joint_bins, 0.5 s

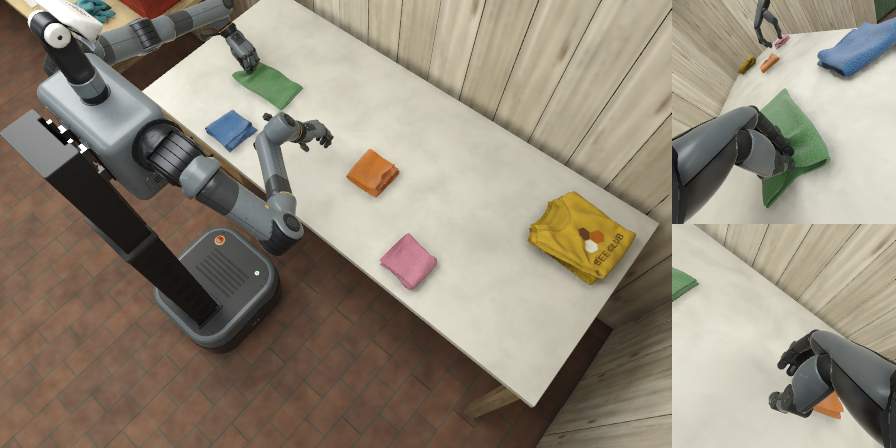R joints 10 56 -49 121 5 -69 76, 488 -205 904, 1 0 -100, 98 -18 1, 36, tips 17 20 124, 26 73 125, 6 73 125, -15 74 121. L joints 50 28 -30 28 93 -77 -101, 616 261 827, 1 -10 -100, -4 99 -10, 0, tips 17 -38 124, 24 -54 125, 6 -52 125, -13 -52 121. Torso joints 764. Base. Camera -128 -928 2230, 30 32 -90, 66 -75 -4

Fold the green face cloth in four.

128 128 128 128 128 128 128 95 128 128 128 128 128 128 128 128 128 128 128 128 128 128 128 128 128 128 128 0 131 104 116 127 142 121 128 136 124 128 129 128 128 128 128 128
